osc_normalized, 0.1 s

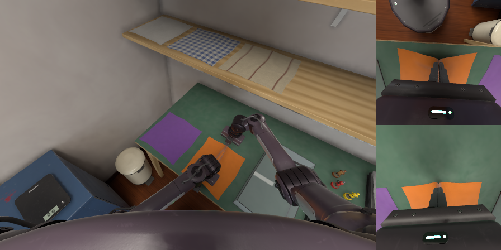R 544 -231 49, 4 4 -100, -61 -79 -6, 0. L 346 -77 49, 4 4 -100, 62 79 6, 3. Base. Head 0 54. Camera 128 -2 821, 58 0 -82, 0 -100 0

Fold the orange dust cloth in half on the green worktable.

[0.000, 0.000, 0.000, 0.000, 0.000, 0.000, 1.00, 0.000, 0.003, 0.002, 0.000, 0.000, 0.000, 0.89, 0.000, 0.000, 0.000, 0.000, 0.000]
